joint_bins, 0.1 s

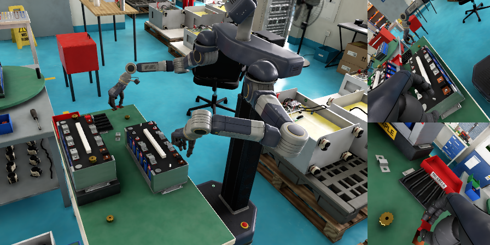R joints 85 58 -80 71 79 -56 -38, 484 -491 61, 0 0 -100, 97 25 0, 14, tips 15 32 124, 23 61 125, 6 62 125, -10 40 58, -21 40 53. L joints 68 85 -83 96 118 -80 -63, 413 227 233, 0 0 -100, 0 100 0, 29, tips 15 -25 124, 23 -68 125, 6 -69 125, -10 -41 66, -22 -39 60. Torso joints 610. Base. Camera 869 1010 962, -41 -73 -55, -89 46 6

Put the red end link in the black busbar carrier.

128 129 129 129 128 127 129 0 128 128 128 128 128 128 128 128 128 128 128 128 128 128 128 128 128 128 128 128 128 128 77 128 128 128 128 128 128 128 128 128 128 128 128 128 128 128 128 128 128 128
